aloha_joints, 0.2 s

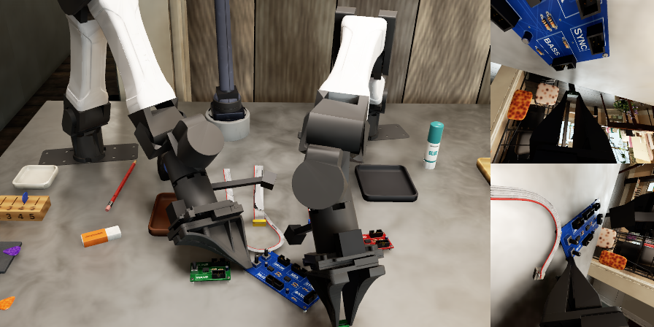R joints 33 19 131 -22 103 88, 456 -32 16, 76 24 -60, 50 37 78, 0. L joints 28 53 54 39 111 25, 597 69 28, 63 8 -78, -8 100 3, 17. Camera 1047 -132 550, -85 14 -52, 16 99 0
[0.480, 0.923, 0.946, 0.680, 1.935, 0.438, 0.22, 0.583, 0.340, 2.278, -0.380, 1.792, 1.536, 0.00]

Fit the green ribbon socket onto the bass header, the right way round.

[0.480, 0.829, 1.030, 0.713, 2.005, 0.545, 0.09, 0.583, 0.340, 2.278, -0.380, 1.792, 1.536, 0.00]
